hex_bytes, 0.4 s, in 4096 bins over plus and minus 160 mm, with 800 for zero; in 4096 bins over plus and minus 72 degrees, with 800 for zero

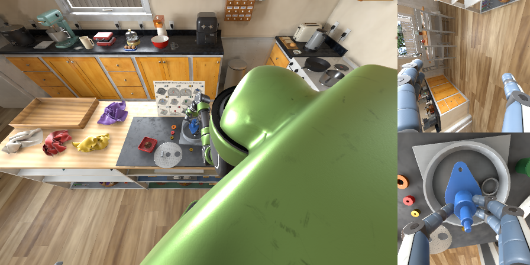R -39 781 618, 5 100 0, 100 -5 -8, 28, tips 0 -22 145, 12 22 146, -12 23 146. L -545 656 -179, -82 57 9, 57 82 -6, 126, tips 0 75 145, 12 -74 147, -12 -74 147. Base. Head -54 56. Camera 922, 0 83 56, 100 0 0

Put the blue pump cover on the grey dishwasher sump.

7FE81D8648057FE7FFE57800800800800800800800800800800800800800800800000800800800800800800800800800800800800800800
